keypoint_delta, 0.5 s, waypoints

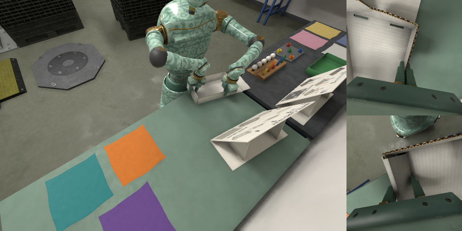R 136 790 743, -17 98 -5, 93 18 33, 34. L 350 780 718, -2 100 5, 34 5 -94, 2. Base. Camera 818, 0 82 57, 100 0 0

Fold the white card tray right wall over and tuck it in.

R500501498511502505487498496 L500511500499501505502501496 B500500500
